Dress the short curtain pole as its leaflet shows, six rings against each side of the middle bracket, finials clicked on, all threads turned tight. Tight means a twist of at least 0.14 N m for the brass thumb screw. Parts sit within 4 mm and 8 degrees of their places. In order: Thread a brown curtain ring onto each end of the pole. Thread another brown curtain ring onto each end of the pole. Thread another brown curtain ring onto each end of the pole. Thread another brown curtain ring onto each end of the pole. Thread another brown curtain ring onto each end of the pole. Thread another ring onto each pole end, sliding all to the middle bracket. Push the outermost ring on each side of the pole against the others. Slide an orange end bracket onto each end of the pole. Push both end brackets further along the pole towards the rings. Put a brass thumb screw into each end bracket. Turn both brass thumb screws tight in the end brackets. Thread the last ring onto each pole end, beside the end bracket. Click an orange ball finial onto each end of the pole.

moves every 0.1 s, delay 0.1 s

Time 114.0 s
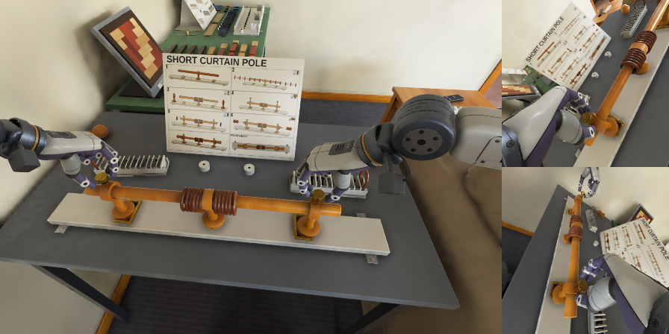C546 R533600330501600500406500534030t515524624i524569625m506569625r490540566l479539559e625544280 L416600341499600500455499411029t515475624i524431626m506431625r490460566l479461560e358551252

R500501500500453500500e486542522 L500500500500453500500e500503503
R500501500499450500500 L500500501500450500500
R500500500500444500500 L500500501500444500500
R500500501500439500500t500506500i500495500m500495500 L500500502500439500500t500495500i500505500m500505500e513516556
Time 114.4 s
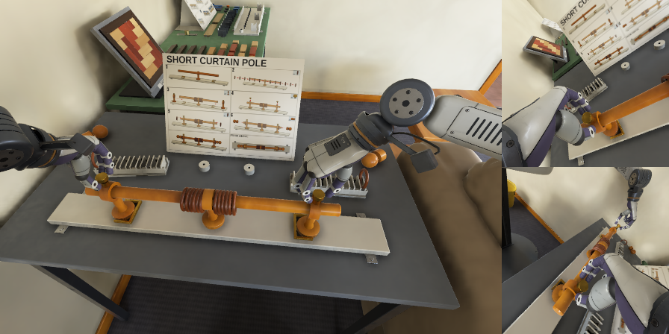C546 R533600330500600500402500479030t515524624i524569625m506569625r490540566l479539559e621555287 L416600341500600500509500400029t515475624i524431626m506431625r490460566l479461560e359552255

R499501501500436500500i500491500m500490500 L500500501500436500500
R499500501500438499500i500496500m500494500 L500500501500438501500t500495500i500506500m500505500e525513565
R500500500500458499500i500498500m500496500 L500500500499458502500t500498500i500506500m500505500
R500500500500485499500t501504499m500501500 L500500500499485502500t500499500i500501500m500501500
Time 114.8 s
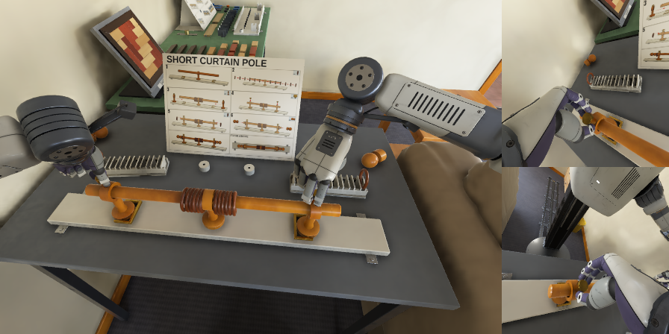C546 R533600330499600500448500415020t515528625i524564625m506562625r490540566l479539559e606558300 L416600341501600501578500438021t515471625i524436626m506436626r490460566l479461560e365558276

R501500500500521499500t501508498i499495499m500499499r500501498l500500499e514498490 L500500499499520501500t501494499i499502499m500502499r500500499l500500499
R501500500500547499500t501511497i499493498m500497498r500500497l501500497 L500500498499547500500t501489497i499503498m500503498r500500497l501500497
R501500500500562499500m500496498e544496463 L500500498499561500500t501488496i499505498m500504498
R501500499500565500500t502511497i499492498m500496499r500500497l501501497 L500500499500565500500m500504498r500500497l501499497
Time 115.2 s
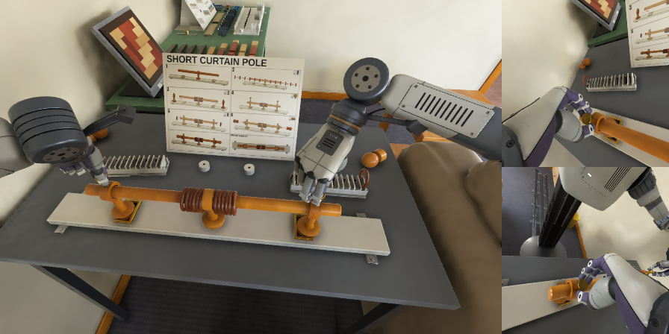C546 R533600330500600500425500434018t514530624i524564625m506562624r490540564l479539558e608557299 L416600341500600499556500417018t516470624i523437625m506437625r490460564l479461558e364557274

R500500500500560500500m500496499r500500497l501500497 L500500500501560500500t500489497i499507498m500506498r500500497l501499497
R500500500501555500500e529488467 L500499500501555499500r500500497
R500500500501551500500r500500497l500500498e522481472 L500499500500551499500r500500497l500500498e496493480
R500500499501549501500 L500499500500549499500t499489497r500500497l500500498
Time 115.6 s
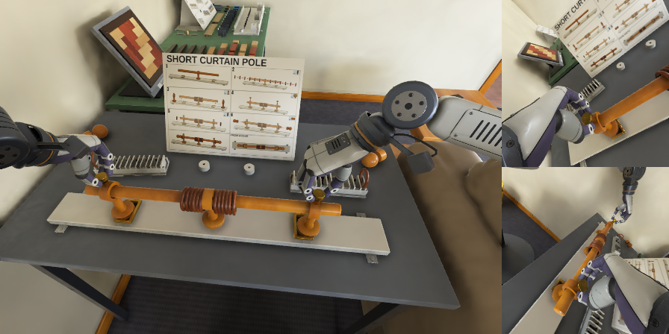C546 R533600330501600500400501505017t514530624i525563625m506561624r491540560l480539554e621555286 L416600341499600499483499401018t516470624i524437625m506437625r490460561l479460555e359552255

R499500499500547501500r499501497l500501498 L500499500501548499500
R499500499500545501500e504484492 L500499500501546499500r500499498l500499498
R499500500500545500500 L500499500500546499500
R499500500501545500500t505511497i498494498r500501499l500501499 L500499500500545499500
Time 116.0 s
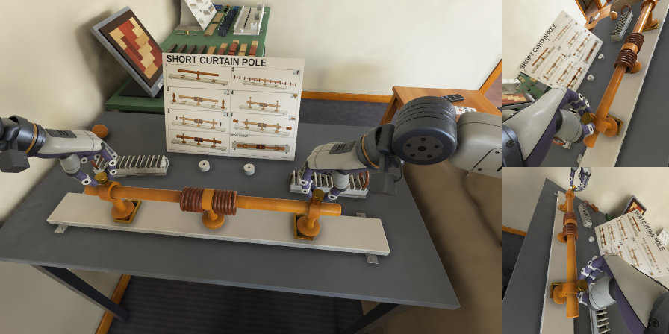C546 R533600330500600499426501567017t513530624i525563625m506561624r490541557l479540552e626546279 L416600341499600500424499435018t515470624i524437625m506437625r491460558l479460552e359552255

R499500500501547500500 L500500501500547500500r499499499l500499499
R499500500500551500500 L500500501500551500500
R499500500500555500500t504512497r500501499l500501499e468493538 L500500500500555500500e512509546
R498500500500561499500 L500500500500561500500i499506499r500499499
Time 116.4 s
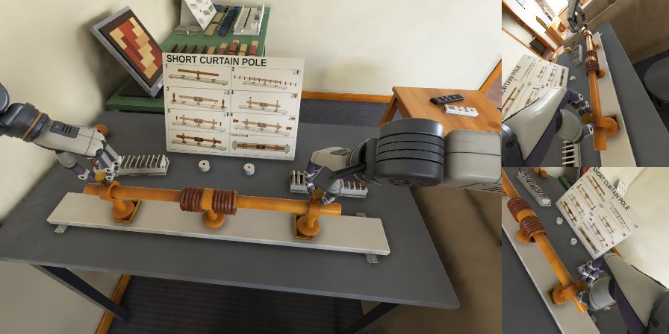C546 R533600330499600499482501598017t514530624i524563625m506561624r490542557l478541551e620545287 L416600341500600501400500494018t515470624i524437625m506437625r490459557l478459551e362556268

R498500501500565499500 L500499500500565500500
R498500501500567499500e440481547 L500500500499567500500
R499500501500563499500t504509498i499495499m500498500r500501500e439458535 L500500501499563501500t500491498i500504499m500504499r500499500
R499499501500543498500t502503500i500499500m500499500e455457520 L500500501499542501500t500497499i500501499m500501499r499500500
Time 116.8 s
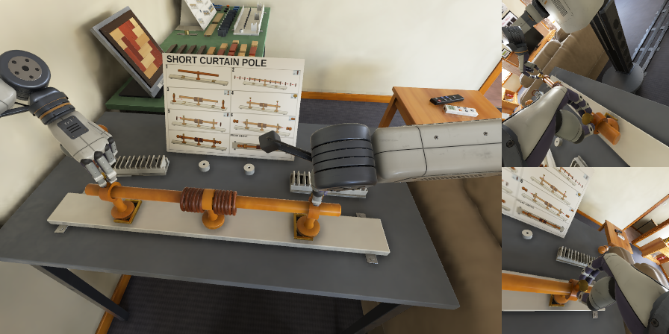C546 R533600330498600499554502584017t513529624i524562625m506561624r490542556l478542551e605543300 L416600341501600501423501564018t515470624i524438626m506437625r490458556l478459551e368559283

R500499501500521498500t501499500i500502500m500501500r500499500 L500500500500521501500t500501500i500499500m500499500r500501500
Rt501497500i500504500m500503500r500499500e491490502 Lt500503500i499497500m500497500r500501500
Rt501496500i500506500m500505500 Lt500505500i500495500m500495500
Rt502496499m500507500r500499504l500498504 Lt499505500i500494500m500494500r500501504l500501501
